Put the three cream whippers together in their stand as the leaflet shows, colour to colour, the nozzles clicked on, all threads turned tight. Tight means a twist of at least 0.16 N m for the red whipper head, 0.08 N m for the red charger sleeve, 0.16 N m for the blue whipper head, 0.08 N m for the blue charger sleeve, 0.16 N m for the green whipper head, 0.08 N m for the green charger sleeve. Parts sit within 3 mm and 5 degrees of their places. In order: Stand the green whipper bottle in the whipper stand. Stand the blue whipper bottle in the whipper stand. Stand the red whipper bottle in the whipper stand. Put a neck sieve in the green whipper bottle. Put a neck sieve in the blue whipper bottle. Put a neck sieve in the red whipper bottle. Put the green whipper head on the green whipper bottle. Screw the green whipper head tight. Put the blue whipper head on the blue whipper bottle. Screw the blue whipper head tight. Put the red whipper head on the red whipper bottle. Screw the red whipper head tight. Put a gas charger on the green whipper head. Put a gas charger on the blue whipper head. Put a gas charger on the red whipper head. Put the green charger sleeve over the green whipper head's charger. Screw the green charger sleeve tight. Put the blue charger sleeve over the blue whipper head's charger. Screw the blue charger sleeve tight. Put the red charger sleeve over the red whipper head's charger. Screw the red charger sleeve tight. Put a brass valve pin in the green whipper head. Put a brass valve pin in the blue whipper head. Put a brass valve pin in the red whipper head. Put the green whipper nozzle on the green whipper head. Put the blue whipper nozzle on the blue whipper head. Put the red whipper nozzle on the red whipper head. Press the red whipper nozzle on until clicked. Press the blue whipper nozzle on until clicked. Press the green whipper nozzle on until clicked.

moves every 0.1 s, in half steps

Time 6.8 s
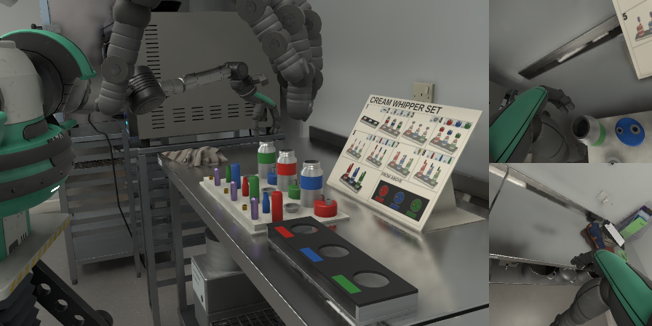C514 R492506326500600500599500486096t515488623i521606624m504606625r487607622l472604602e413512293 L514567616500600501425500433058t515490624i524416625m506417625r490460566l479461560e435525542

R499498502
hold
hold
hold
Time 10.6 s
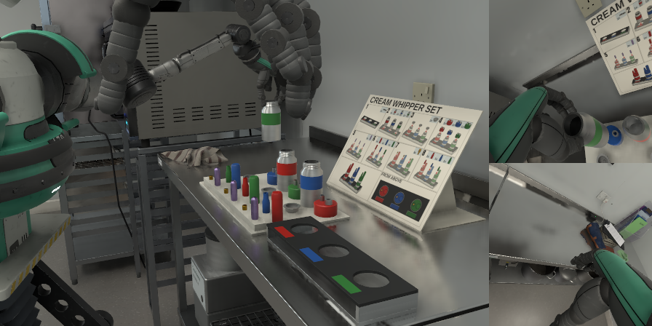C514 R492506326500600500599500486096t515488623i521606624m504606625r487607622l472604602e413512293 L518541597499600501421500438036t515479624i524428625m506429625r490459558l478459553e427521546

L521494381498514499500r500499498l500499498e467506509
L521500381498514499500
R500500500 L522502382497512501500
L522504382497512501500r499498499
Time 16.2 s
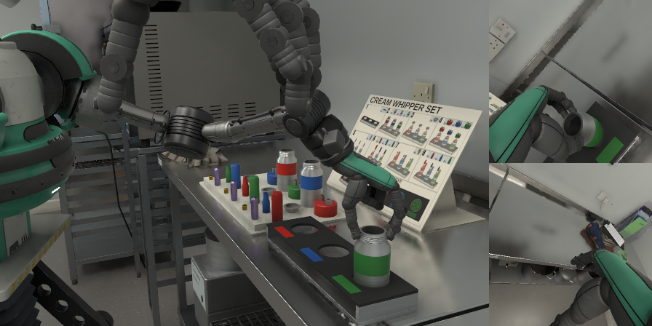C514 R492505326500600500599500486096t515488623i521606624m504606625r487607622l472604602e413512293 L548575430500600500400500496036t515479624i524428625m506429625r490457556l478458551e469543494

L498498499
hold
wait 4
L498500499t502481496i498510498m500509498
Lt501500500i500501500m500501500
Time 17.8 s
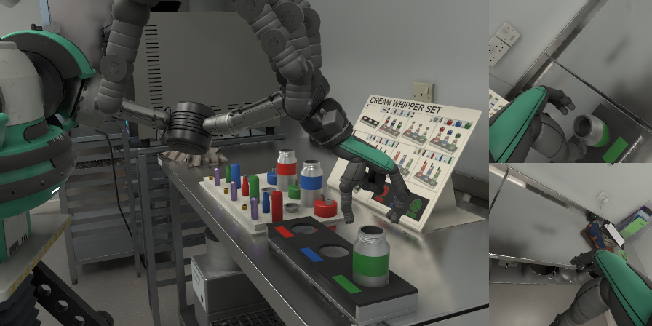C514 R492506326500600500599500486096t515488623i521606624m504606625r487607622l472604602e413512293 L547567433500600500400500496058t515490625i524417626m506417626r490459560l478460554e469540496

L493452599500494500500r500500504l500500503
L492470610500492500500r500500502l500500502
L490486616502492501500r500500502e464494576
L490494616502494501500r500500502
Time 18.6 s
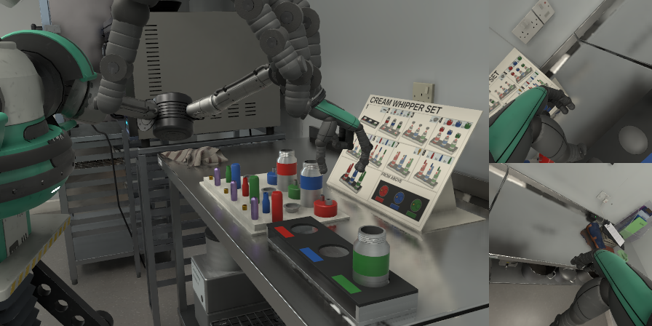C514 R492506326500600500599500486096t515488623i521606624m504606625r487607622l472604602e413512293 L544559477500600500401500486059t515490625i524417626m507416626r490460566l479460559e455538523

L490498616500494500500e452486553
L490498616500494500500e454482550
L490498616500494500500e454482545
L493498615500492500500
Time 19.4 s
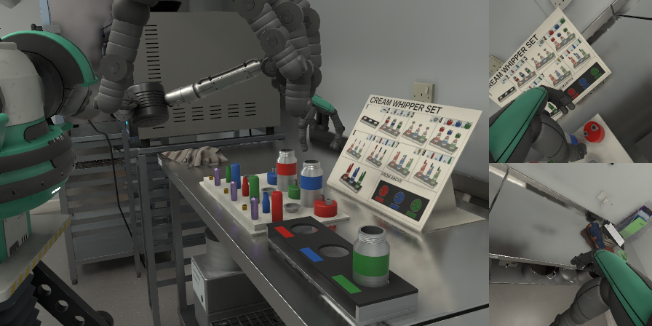C514 R492505326500600500599500486096t515488623i521606624m504606625r487607622l472604602e413512293 L541559524500600500403500477059t515490625i524417626m507416626r490460566l478461560e438533539

L491516611500492500500
L492526601
L495534571501496498500
L497538537
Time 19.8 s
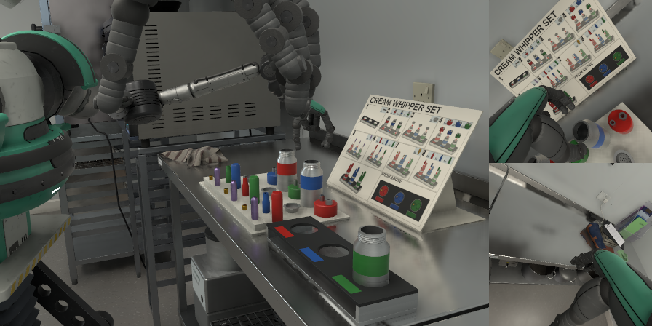C514 R492505326500600500599500486096t515488623i521606624m504606625r487607622l472604602e413512293 L540564544500600500404500473059t515490625i524417626m507416626r490460566l478461560e433532542

L499528511
hold
hold
hold
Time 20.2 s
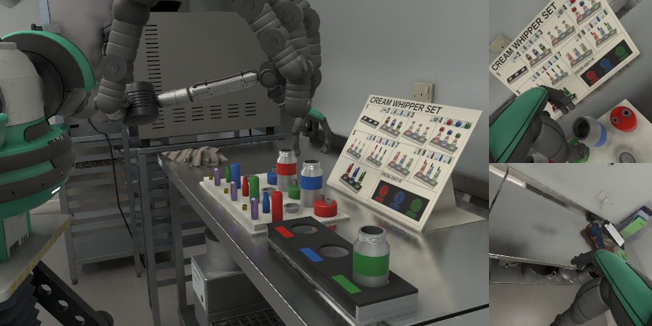C514 R492506326500600500599500486096t515488623i521606624m504606625r487607622l472604602e413512293 L539567545500600500404500473059t515490625i524417626m507416626r490460566l478461560e432533542

hold
hold
hold
L502500501
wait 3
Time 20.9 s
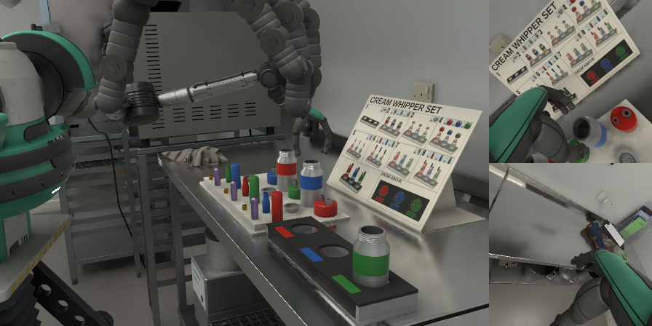C514 R492505326500600500599500486096t515488623i521606624m504606625r487607622l472604602e413512293 L540567546500600500404500473059t515490625i524417626m507416626r490460566l478461560e432533542

L500518500499500502500
L500534500
L500544500
L500536500
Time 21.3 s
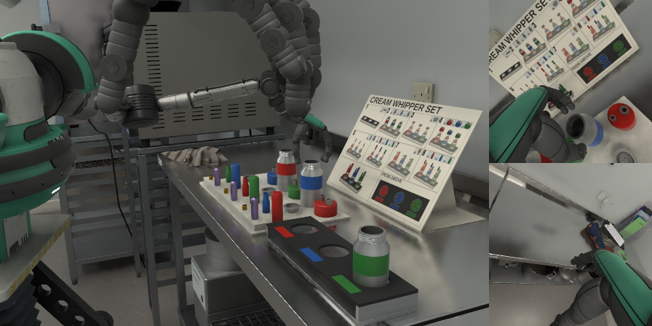C514 R492506326500600500599500486096t515488623i521606624m504606625r487607622l472604602e413512293 L540574546499600500404499473059t515490625i524417626m507416626r490460566l478461560e432534541

L500522500
Le496494503
hold
hold
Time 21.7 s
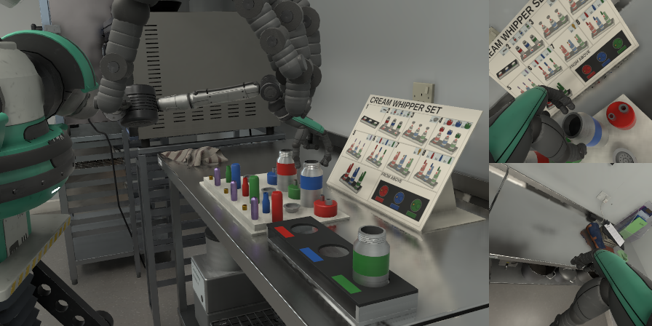C514 R492505326500600500599500486096t515488623i521606624m504606625r487607622l472604602e413512293 L540576546499600500404500473059t515490625i524417626m507416626r490460566l478461560e432534542

hold
L500500500500502500500t500495500i500505500m500505500
hold
Lm500505500
Lt500496500i500505500m500506500
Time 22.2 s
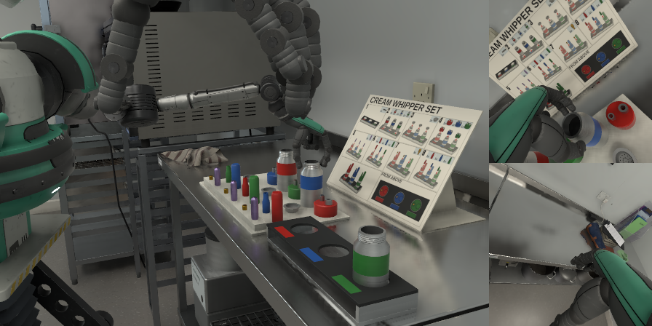C514 R492506326500600500599500486096t515488623i521606624m504606625r487607622l472604602e413512293 L540576546499600500404499474050t515486625i524421626m507421626r490460566l478461560e432534542

Lt500496500i500506500m500506500
Lt500496500i500506500m500506500
Lt500496500i500506500m500506500
Lt500496500i500501500m500503500
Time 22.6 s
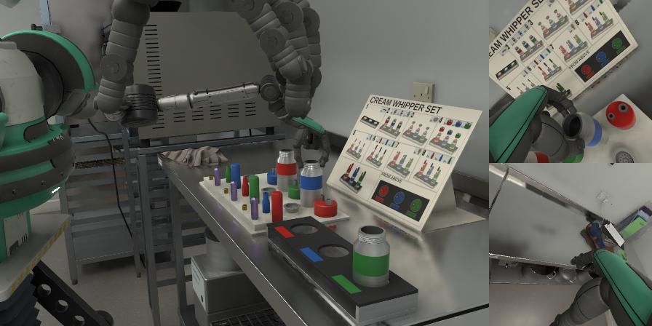C514 R492505326500600500599500486096t515488623i521606624m504606625r487607622l472604602e413512293 L540576546499600500404500474040t515483625i524427626m507428626r490460566l478461560e432534542

Lt501487498i499507499m500506498r500500499l501499499
L498496499t502473493i498513496m499512495r500500497l501500497
L498474499t503463487i498519494m499518492
L501446498t503465488m499517493r500500497l501500497
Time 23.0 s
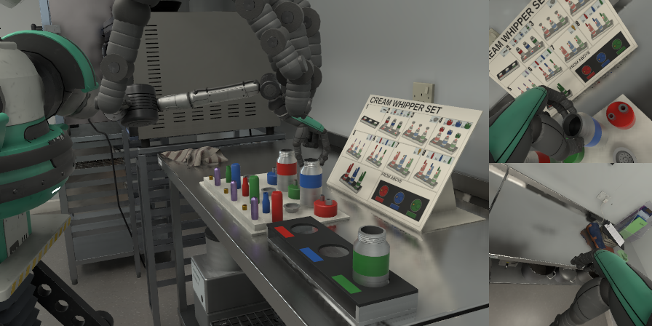C514 R492505326500600500599500486096t515488623i521606624m504606625r487607622l472604602e413512293 L539573546499600500404499474036t515480624i524428625m506429625r490460563l479461557e432534542

L501416494t503464487i498521494m500519493r500500497l501499497
L499402481
L498418451r500500497l500500498
L498446421500502500500r500499497l500500498
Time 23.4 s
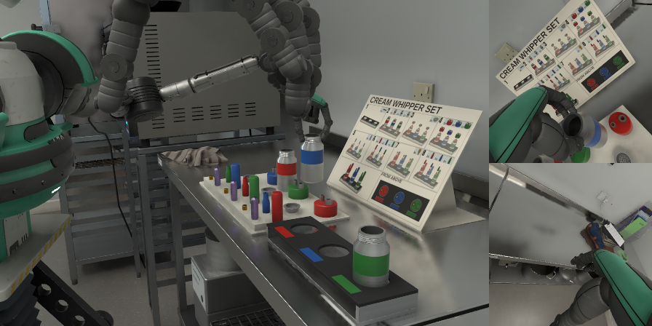C514 R492505326500600500599500486096t515488623i521606624m504606625r487607622l472604602e413512293 L539557539500600500404500474036t515480624i524429625m507429625r490460560l479460554e434530542

L497480398
L499494392500502500500
L498504389500504500500r500499498l500499498
L498506389
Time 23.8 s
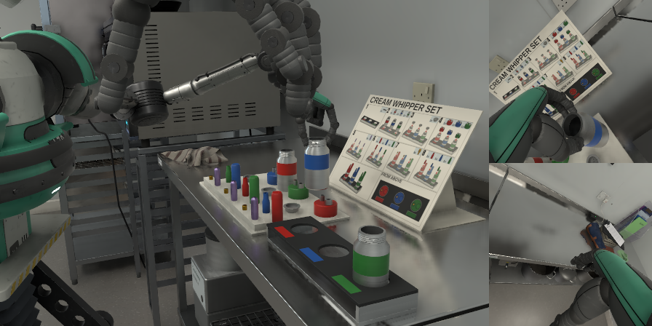C514 R492506326500600500599500486096t515488623i521606624m504606625r487607622l472604602e413512293 L539556518500600500403500476036t515480624i524429625m507429625r490459558l479460552e438532539

L496506388500504500500
L496504388r500499499l500499499e534510476
L497504391499504502500
L497504391
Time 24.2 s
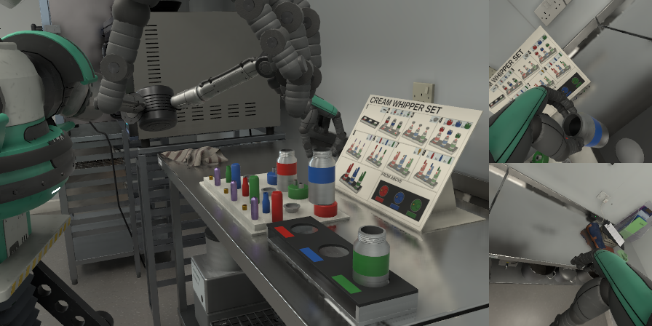C514 R492506326500600500599500486096t515488623i521606624m504606625r487607622l472604602e413512293 L538557495500600500402500478036t515480624i524429625m507429625r490458556l478459551e444535534

L498504389500504500500
L496504388
L498504389498504499500
L497506391
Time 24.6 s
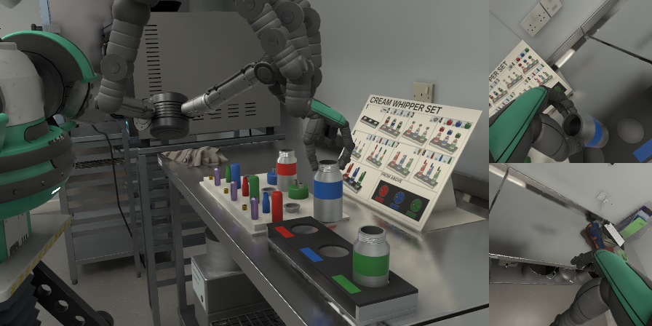C514 R492505326500600500599500486096t515488623i521606624m504606625r487607622l472604602e413512293 L538558473500600500402500480036t515480624i524429625m507429625r490458556l478458551e453538525

L496510400500504500500
L496518413
L499528444
L499534477e500510491
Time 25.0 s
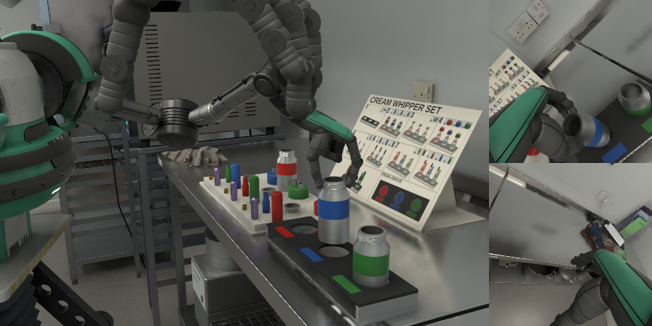C514 R492506326500600500599500486096t515488623i521606624m504606625r487607622l472604602e413512293 L537563458500600500402500481036t515480624i524429625m507429625r490458556l478458551e460541515

L499524497e496504503
Lt504463487r499499499
hold
hold
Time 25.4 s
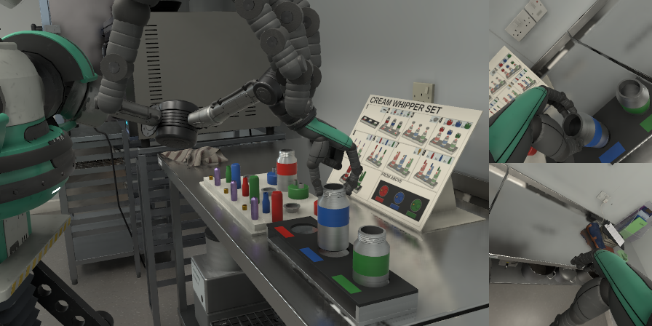C514 R492505326500600500599500486096t515488623i521606624m504606625r487607622l472604602e413512293 L537565458500600500402500481036t515480624i524429625m507429625r490457556l478458551e459542515

hold
L500500500
L500506500
L502510501
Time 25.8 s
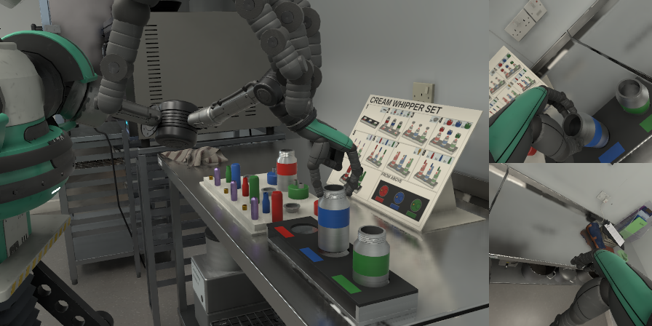C514 R492505326500600500599500486096t515488623i521606624m504606625r487607622l472604602e413512293 L537566458500600500402500481036t515480624i524429625m507429625r490457556l478458551e459542515

L502512501
L500510500
L498510499
L498510499
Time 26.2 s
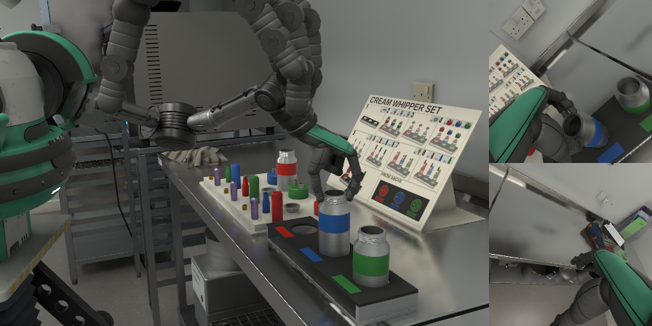C514 R492506326500600500599500486096t515488623i521606624m504606625r487607622l472604602e413512293 L538569458500600500402500481036t515480624i524429625m507429625r490457556l478458551e459543516

L497512501
L499512502
L500510500
L500510500
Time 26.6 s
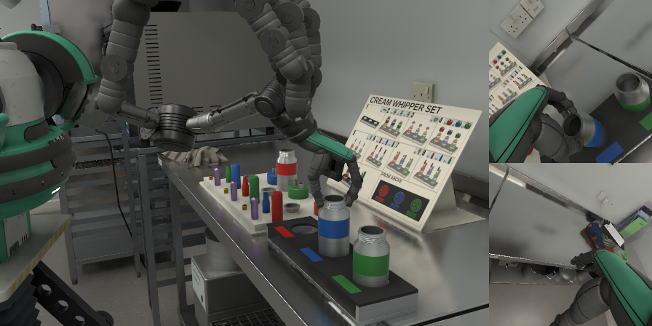C514 R492505326500600500599500486096t515488623i521606624m504606625r487607622l472604602e413512293 L537571458500600500402500481036t515480624i524429625m507429625r490457556l478458551e458544516

L498510499t505463487
L498510499
L500510500
L500512500
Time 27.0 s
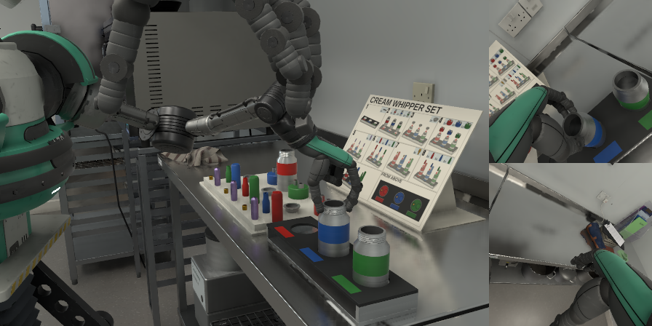C514 R492506326500600500599500486096t515488623i521606624m504606625r487607622l472604602e413512293 L537574458500600500402500482036t516480624i524429625m507429625r490457556l478458551e457545516

L500510500
L498510499
L500508500
L500506500
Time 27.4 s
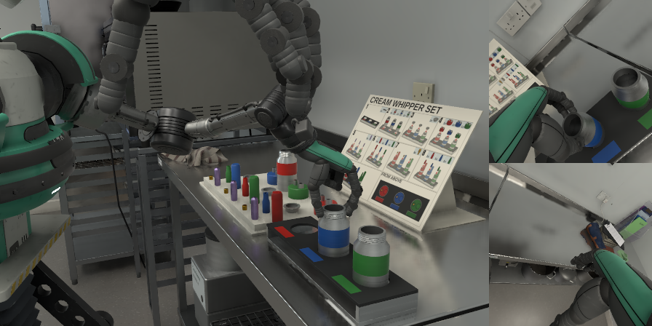C514 R492505326500600500599500486096t515488623i521606624m504606625r487607622l472604602e413512293 L537576458500600500402500481036t516480624i524429625m507429625r490457556l478458551e457546516

hold
hold
L500498500
hold
hold
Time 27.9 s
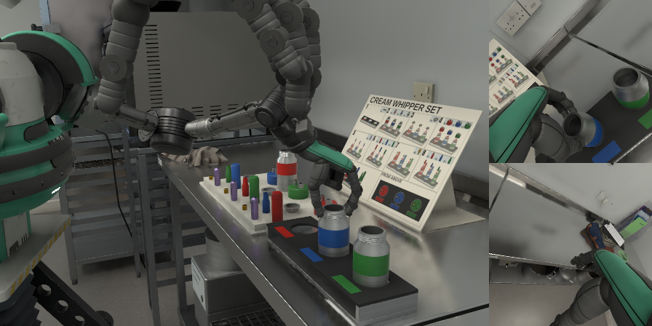C514 R492506326500600500599500486096t515488623i521606624m504606625r487607622l472604602e413512293 L537576458500600500402500482036t517480624i524429625m507429625r490457556l478458551e457546516

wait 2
Lt503463487m499517494
L498500499t501479495i498511498m499510497
Lt500498500i500501500m500501500
Lt500501500i500499500m500499500
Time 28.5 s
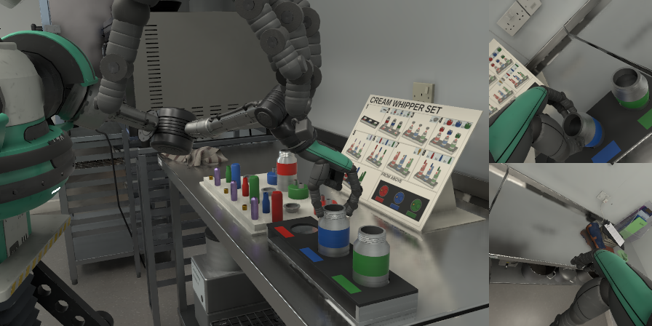C514 R492505326500600500599500486096t515488623i521606624m504606625r487607622l472604602e413512293 L537575458500600500402500482037t516481624i524428626m507429625r490457556l478458551e457546516

Lt500501500i500499500m501499500
Lt500501500i500498500m500498500
Lt500502500i500498500m500498500
L499490502t500507500i500492500m500492500r500501502l500501501
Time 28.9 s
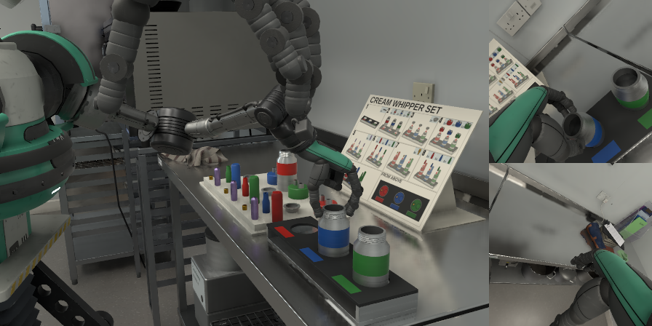C514 R492506326500600500599500486096t515488623i521606624m504606625r487607622l472604602e413512293 L537576458500600500402500482042t516483625i524425626m507426626r490457556l478458551e457546516

L500464504t499509500i500490500m500488499r500502506l501502505
L497440521500498500500t499506500i499493500m500491500r500501505l500501504
L495432550500496500500m499497500r500501503l501502504
L492442580500494500500r500502503l501501504
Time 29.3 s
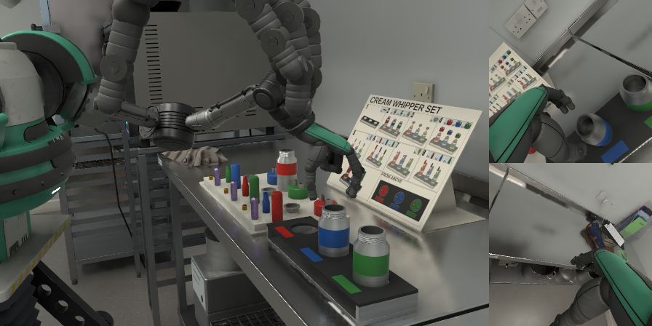C514 R492506326500600500599500486096t515488623i521606624m504606625r487607622l472604602e413512293 L537566462500600500402500480059t515491625i524417626m507415625r490459561l478460555e457543518

L492458601500492500500t500499500r500502504l501501504
L489476611500492500500l500499503
L490488613500492500500l500500501e449480559
L490496613500492500500r500499501l500500501e446478557
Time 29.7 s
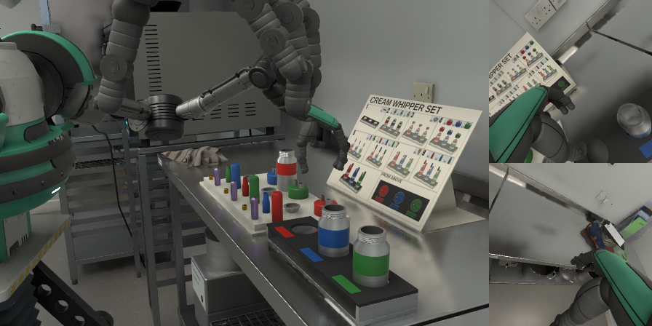C514 R492506326500600500599500486096t515488623i521606624m504606625r487607622l472604602e413512293 L535560483500600500403500475058t515490625i523417626m506416626r490461565l478461559e449539529

L490498613500492500500r500499501
L488498612500492500500
L490498613500492500500
L490498613500490500500
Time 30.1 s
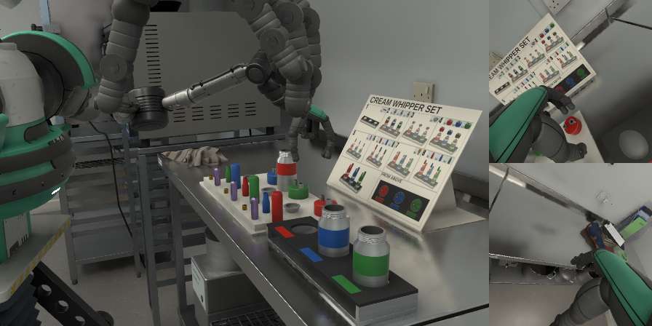C514 R492505326500600500599500486096t515488623i521606624m504606625r487607622l472604602e413512293 L533560506500600500405500470058t515490625i523417626m506416626r490460566l478461560e437535539

L490498613500490500500
L488498612502492501500
L491496611502492501500
L491496611500492500500
